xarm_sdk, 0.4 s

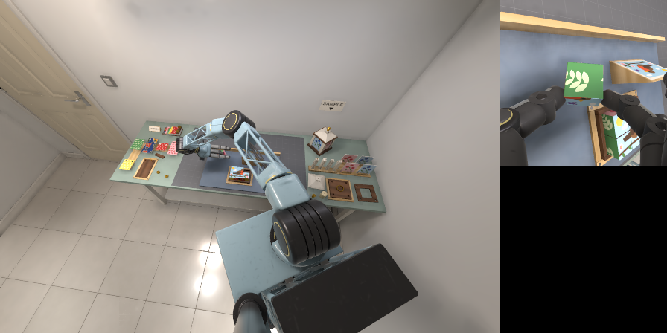R 807 101 113, 3 -70 -71, -55 -60 57, 40, tips 0 -33 175, 30 100 175, 0 30 177, -30 102 174. Base. Head -22 57. Camera 5 178 1153, 50 -20 -84, -37 -93 0
arm.set_servo_cartesian([806.7, 100.9, 113.0, 141.0, -23.9, -24.5])
arm.set_gripper_position(221)
arm.move_thumb(0.0, -33.1, 175.3)
arm.move_index(30.3, 99.6, 174.8)
arm.move_middle(0.0, 29.8, 177.2)
arm.move_ring(-30.3, 101.8, 174.1)
base.move(0.0, 0.0, 0.0)
head.move(-21.9, 57.2)

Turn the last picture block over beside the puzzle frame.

arm.set_servo_cartesian([794.2, 106.2, 114.4, 136.7, -12.4, -10.9])
arm.set_gripper_position(140)
arm.move_thumb(0.0, -22.4, 172.8)
arm.move_index(30.3, 99.3, 174.9)
arm.move_middle(0.0, 13.7, 172.6)
arm.move_ring(-30.3, 106.9, 171.3)
